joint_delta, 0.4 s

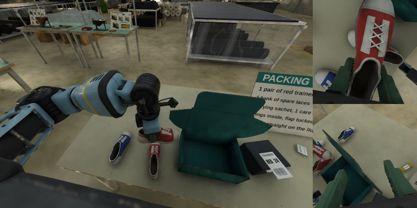R joints 78 66 -10 109 -74 90 -14, 469 -336 402, 44 62 -64, 81 -58 0, 60. L joints 99 28 -75 117 -96 100 17, 399 72 154, -3 -5 -100, -94 -34 5, 37. Torso joints 433. Base. Camera 180 15 546, 70 13 -71, 18 -98 0

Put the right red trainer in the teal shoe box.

R499500501500500500500500 L547341434439422466458490 B500500500
